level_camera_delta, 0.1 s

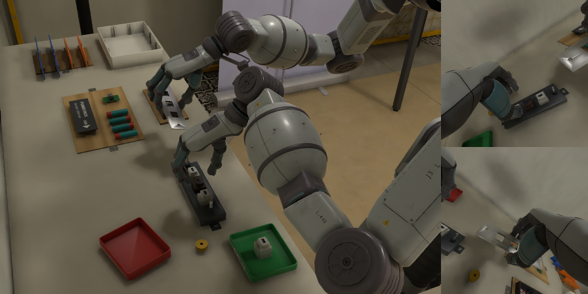R -130 713 1144, -35 94 1, -87 -32 -37, 45, tips 22 25 153, 34 91 154, 9 91 154. L -46 761 912, -8 100 2, 93 7 37, 43, tips 22 -26 153, 34 -90 155, 9 -90 154. Camera 858, 0 60 80, 100 -1 0

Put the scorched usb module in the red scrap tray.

R498499503500500501485t501513498i499494499m500494498 L496509520499500492501t500501500i500500500
